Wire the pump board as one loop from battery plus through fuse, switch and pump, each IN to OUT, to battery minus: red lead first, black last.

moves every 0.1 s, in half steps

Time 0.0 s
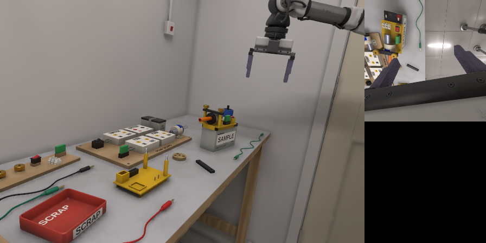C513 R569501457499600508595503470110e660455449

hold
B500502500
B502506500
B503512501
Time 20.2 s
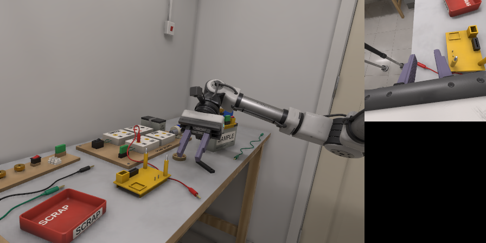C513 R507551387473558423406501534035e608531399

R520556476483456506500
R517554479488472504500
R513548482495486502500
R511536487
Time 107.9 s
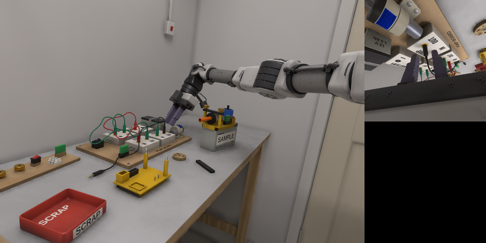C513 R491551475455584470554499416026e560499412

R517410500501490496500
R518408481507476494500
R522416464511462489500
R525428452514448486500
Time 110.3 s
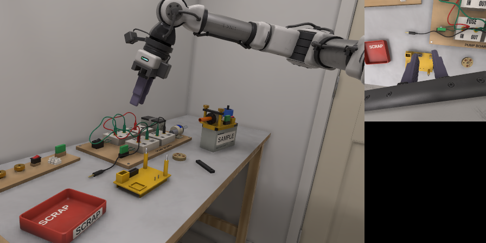C513 R470525404467594505516500599026e578480414

R446560469499438525500
R448564478497438525500
R452568486495438524500
R455572494493438523500
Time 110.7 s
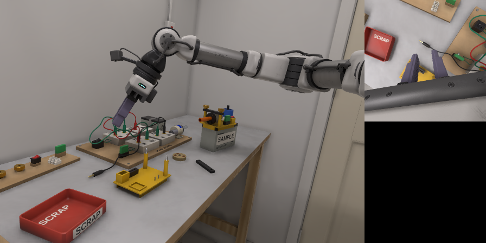C513 R459538399453587485472501596026e576498415

R462574498491442522500
R470576499491452518500
R479578499493466512500
R485574494497480507500
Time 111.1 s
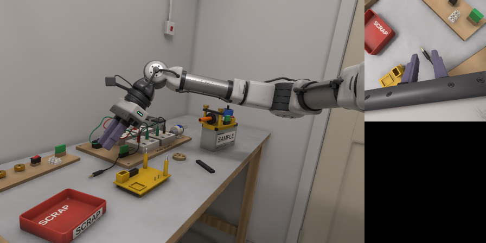C513 R453552399451580465442501582026e571514412

R489564489
R493544489
R495526492
R497512497
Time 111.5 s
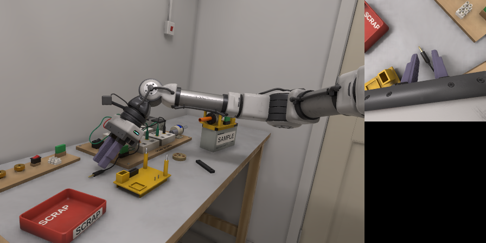C513 R450564397452579462438500578026e569519410

hold
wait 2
R502502501500498500500
R502506501
R502510501
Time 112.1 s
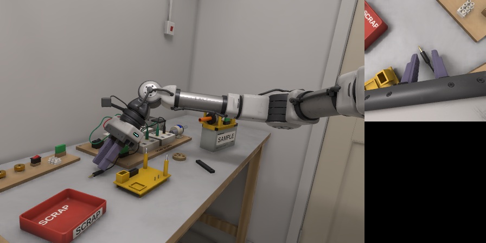C513 R450565397452579461437500578026e569520409

R502512501500498500500
R502512501
R500512500
R500510500
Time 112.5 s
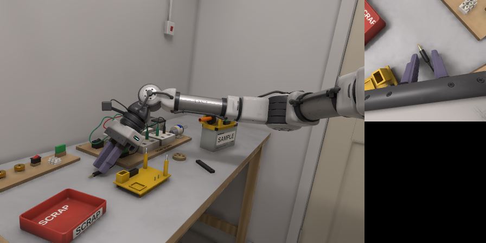C513 R451568397452579461436500577026e569521409

R500510500
R500510500
R500510500
R500510500
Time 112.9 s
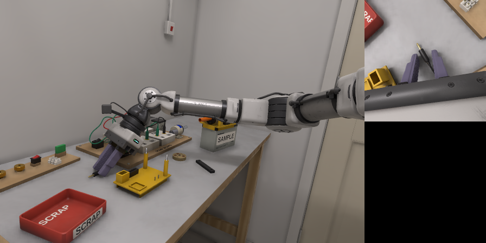C513 R451569397452579461437500577027e569522409

R500500500
hold
hold
hold
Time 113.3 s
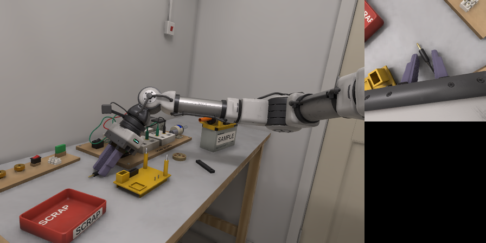C513 R451569397452579461437500577026e569522409

hold
hold
hold
R500500500500500500473
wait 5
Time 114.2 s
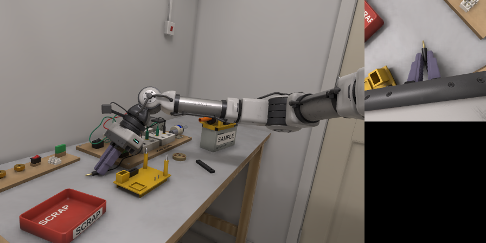C513 R451569397452579461436500577010e569522409

R500498500
R500488500
R500472500
R500450500
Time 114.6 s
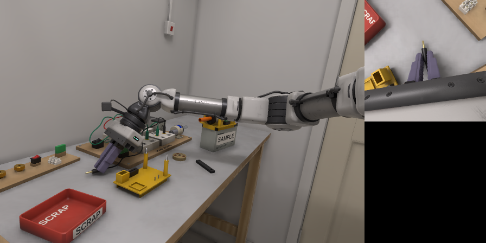C513 R451567397452579461437500577010e569520409

R500438500
R500456500
hold
hold
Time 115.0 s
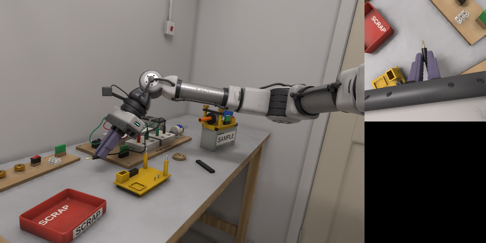C513 R451558397452579461437500577010e569516411

R500500500
hold
hold
hold
R503488510506494500500
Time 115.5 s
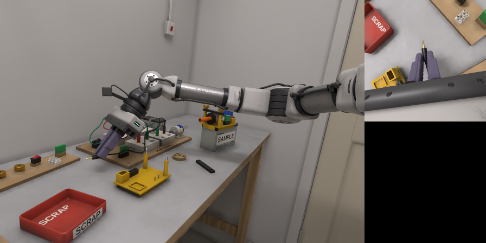C513 R451558397452579461436500577010e569516411

R506474524515488499500
R511454545528478500500
R513440563539470500500
R515428578545464500500
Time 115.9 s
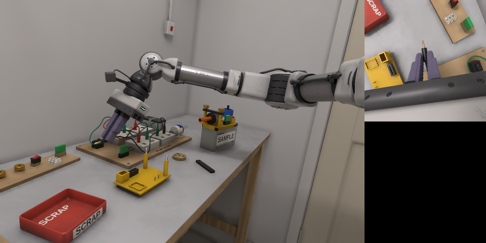C513 R453548407458586471424484563010e568507413

R517426586549462500500
R517428590549462500500
R516430592549460500500
R518434594549460500500
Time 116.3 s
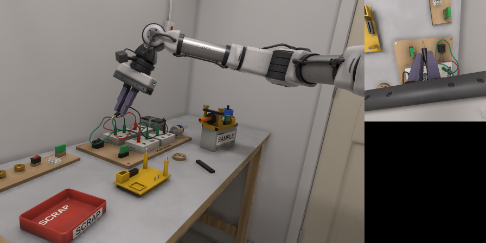C513 R457532426463593492410467530010e566492414

R518436599549462501500
R519442603549462501500
R518446605549460500500
R517456607549460500500
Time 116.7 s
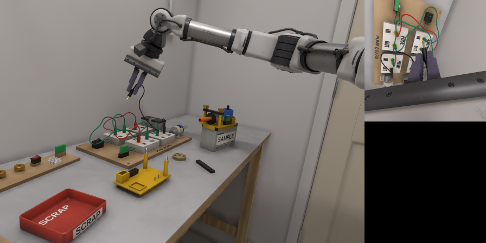C513 R460522445463592512407463496010e568483414

R516466611549462501500
R518484611549462501500
R516502609549460500500
R516530600551460500500
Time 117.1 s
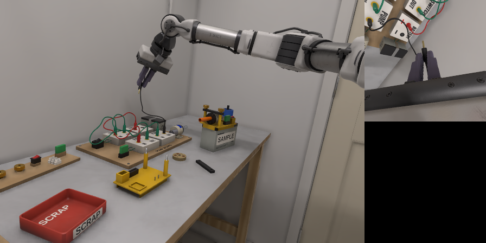C513 R464518471455583534416473454010e572482414

R512554588551462502500
R507576567549460501500
R505590549547462501500
R501592530540468502500
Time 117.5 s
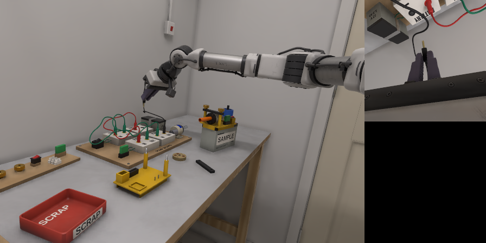C513 R466534484444569546432494427009e578492415

R498586516529476502500
R498574506519486501500
R500560500509494499500e505544493
R501542498502498501500e499528497
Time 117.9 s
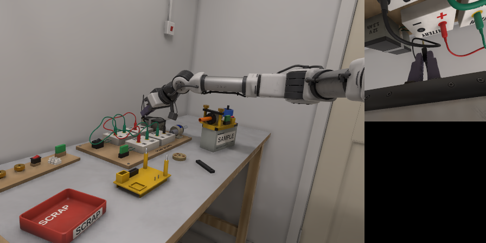C513 R465548485439563548439502421009e581503414

R500526500e499516497
R500512500
hold
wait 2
R499502502
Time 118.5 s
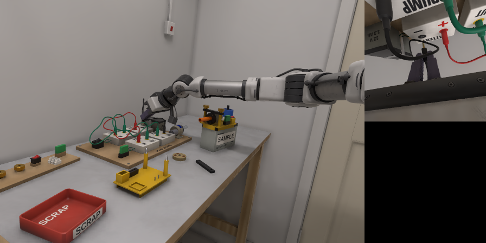C513 R465551486439563548439502421010e581505414

R499506502
R499508502
R497508501
R498508499
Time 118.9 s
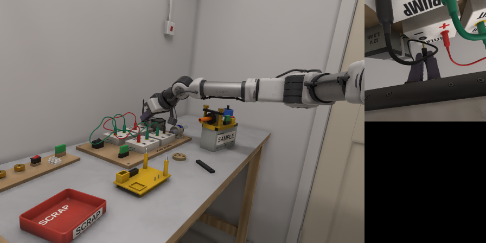C513 R465552486439563548439502421010e580506414

R500512500
R502514501
R502514501
R500510500
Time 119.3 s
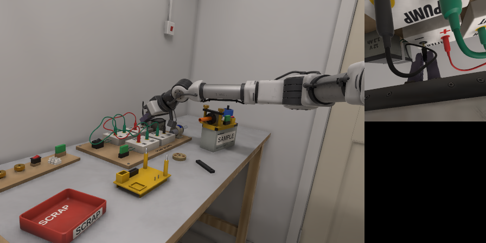C513 R465555486439562548439502421010e580507413

hold
hold
hold
R500512500
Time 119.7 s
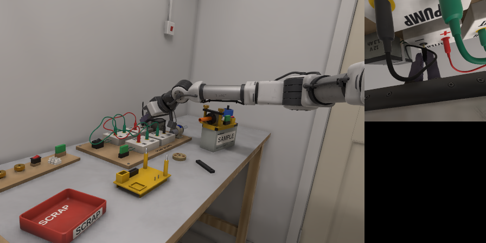C513 R465555486439562548439502421010e580507413

R500522500
R500530500
R500534500
hold
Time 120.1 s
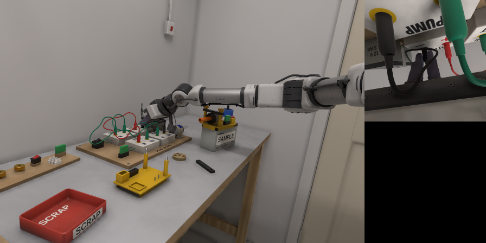C513 R465557486438561549439502421010e580509413

R500526500
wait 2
R499512502
R499498502
R499496502
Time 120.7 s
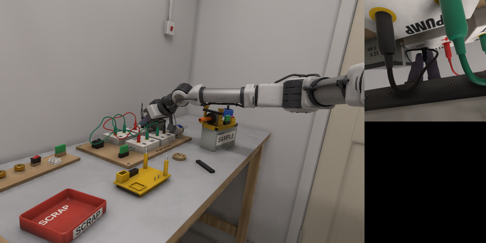C513 R465557486438562548439502421009e579508413

hold
hold
hold
R500496500500500500514
R500498500
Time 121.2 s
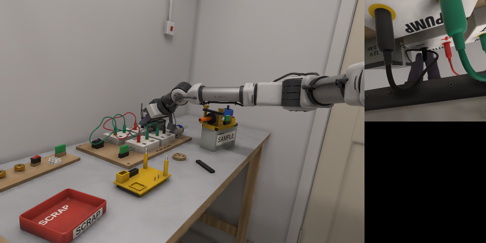C513 R465557486439563548439502421009e579508413

hold
R500498500502500501500
hold
R500502500
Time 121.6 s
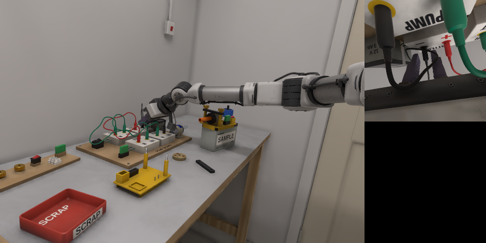C513 R465557486439563548439502421023e579508413

hold
hold
hold
R507494494
R515486489
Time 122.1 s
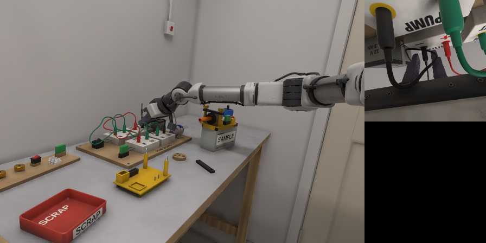C513 R466556485439563548439502421023e580508413

R524472481
R528458476
R530438477
R526422478500500500507
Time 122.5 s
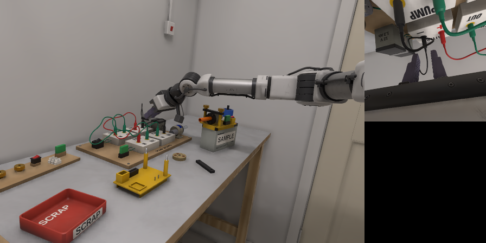C513 R471546481439563549439502421023e588503414

R519408477e532456501
R518402475498500499517e528454500
R527406463
R537414452500498500516
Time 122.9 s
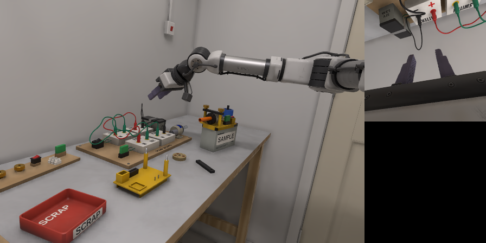C513 R477526474439563548439502421045e596494413

R543426444
R543434444500500500500
R532452454
R522468470
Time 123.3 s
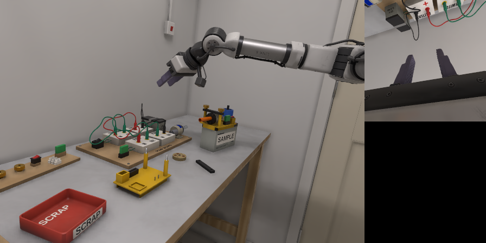C513 R484514464439563548439502421045e607486411

R510486485
hold
hold
hold
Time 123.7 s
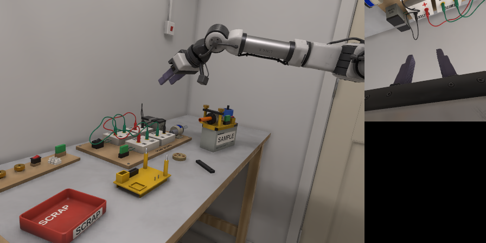C513 R485512463439563548439502421045e608485410

hold
hold
hold
hold
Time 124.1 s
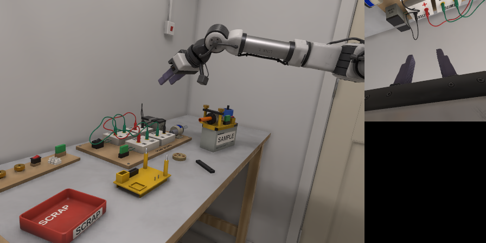C513 R485513463439563548439502421045e608485410

hold
hold
hold
hold
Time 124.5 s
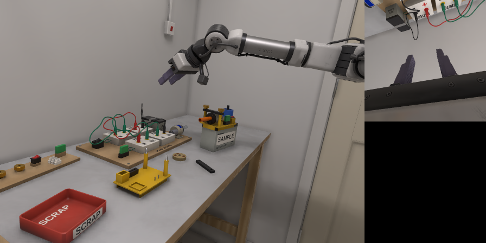C513 R485513463439563548439502421045e608485410

done
